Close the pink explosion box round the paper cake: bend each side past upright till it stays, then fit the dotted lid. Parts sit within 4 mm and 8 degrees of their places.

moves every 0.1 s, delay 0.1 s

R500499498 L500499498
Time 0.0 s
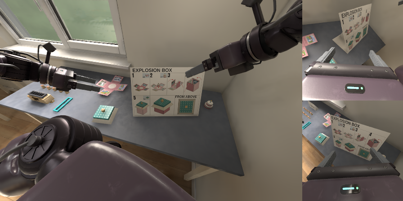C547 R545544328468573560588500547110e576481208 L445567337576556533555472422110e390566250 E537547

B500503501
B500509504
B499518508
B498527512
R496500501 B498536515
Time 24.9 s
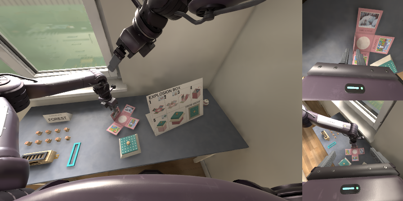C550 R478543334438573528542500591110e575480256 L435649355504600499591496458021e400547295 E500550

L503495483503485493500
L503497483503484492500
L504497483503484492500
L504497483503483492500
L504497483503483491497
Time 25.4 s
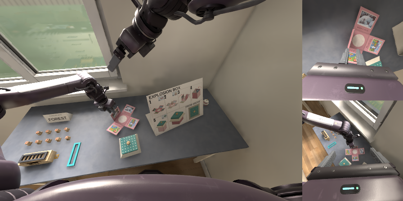C550 R478543334438573528542500591110e575480256 L437647346518598508598483488021e388549282 E500550

L504497483503484491500
L503497484503484492500
L502498483503484492500
L502499484503484492500
L502501485503484492500
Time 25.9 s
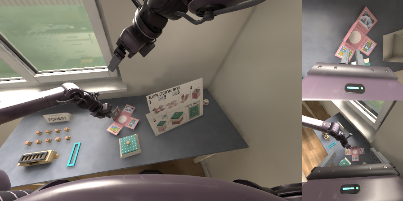C550 R478543334438573528542500591110e575480256 L438646338528594520594469514018e378552266 E500550

L501502486503484492500
L500504485503484492500
L499506485503484492500
L498507485503484492500
L497509485503484492500
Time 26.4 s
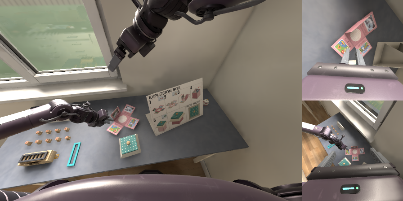C550 R478543334438573528542500591110e575480257 L437648331534588535579454540018e373554251 E500550

L496511486503484492500
L495512486503484492500
L494513487503484492500
L495514487503484492500
L494515487504484492500
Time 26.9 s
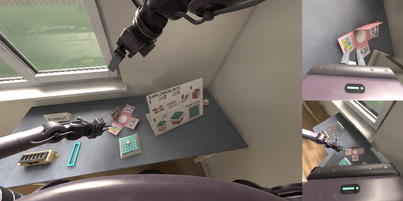C550 R478543334438573528542500591110e575480257 L434655324533580550556441558018e372554242 E500550

L494515487504484492500
L494514488503484492500
L496510491502488494500
L498504495
L500500499501499500500
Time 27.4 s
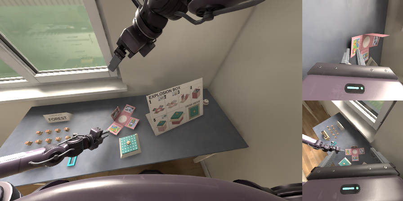C550 R478543334438573528542500591110e575480257 L431663318529573561531432567018e372555241 E500550

hold
hold
L506506503
R501499498 L510514508
L510515510500499500500
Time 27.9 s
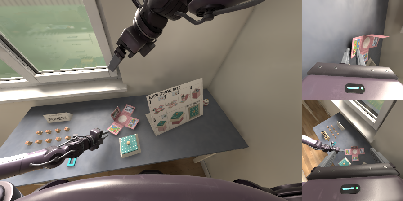C550 R478543335438573528542500591110e575480257 L432665319529573562531432566018e373558246 E500550

L507511510
L505506508
L504502505
L502500502
hold
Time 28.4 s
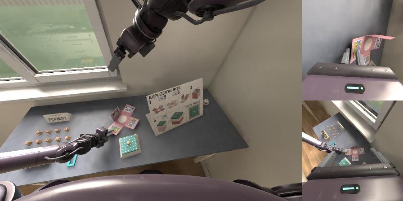C550 R478543334438573528542500591110e575480257 L435669324528573562530432567018e374561252 E500550

hold
L501500499500500500495
hold
hold
hold
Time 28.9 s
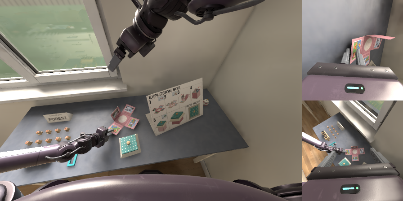C550 R478543334438573528542500591110e575480257 L435670324528573562530432567016e374561252 E500550

L501499499500501500496
L501499499
L501499499500500500497
hold
hold
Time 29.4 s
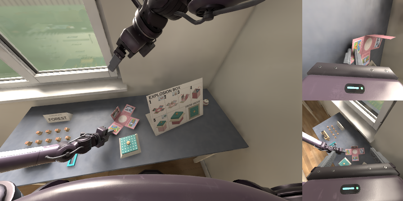C550 R478543334438573528542500591110e575480257 L435669324529573562530431566008e374561252 E500550

L501497499496500502500
L502494500491500504500
L503490502488500506500
L503487504486500506500
L504485506484500507497
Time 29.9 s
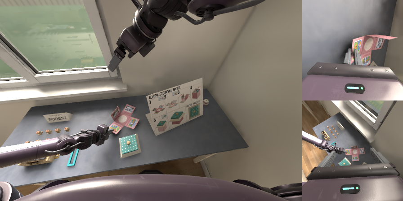C550 R478543334438573528542500591110e575480257 L436666325524582552534443575008e374559253 E500550

L505484508484500508500
L506483511484500508500
L506484514483500508500
L507486516483500508500
L509489517483500508500
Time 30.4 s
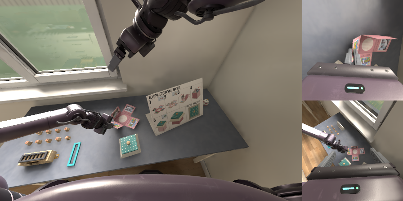C550 R478543334438573528542500591110e575480257 L438658331512596525540472587004e381558272 E500550

L510492518483500508504
L510495518483500508500
L510498517483500508504
L510501515485500507500e546500541
L510504516490500504504e541497532
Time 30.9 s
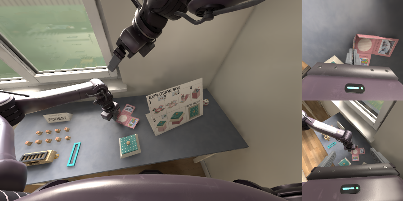C550 R478543334438573528542500591110e575480256 L442654341497600494542506591001e401556296 E500550

L511507518495500502500e537495525
L511512520497500502500e539498522
L511515520498502502500
L510517516499509501504
L508517512500516500504
